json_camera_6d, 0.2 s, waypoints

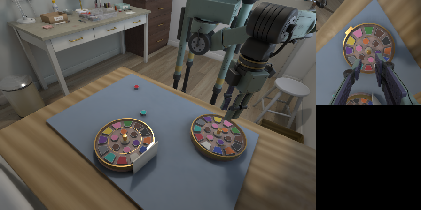R 218 13 505, -7 75 66, 25 65 -72, 30. Base. Camera 1257, 7 -75 -66
{"arm": {"position": [0.218, 0.013, 0.505], "rotation": [0.966, -0.117, 0.231, 0.250, 0.650, -0.717], "gripper": 0.030}, "base": [0.000, 0.000, 0.000]}

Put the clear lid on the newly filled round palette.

{"arm": {"position": [0.219, 0.009, 0.501], "rotation": [0.966, -0.121, 0.228, 0.251, 0.651, -0.716], "gripper": 0.030}, "base": [0.000, -0.001, -0.001]}
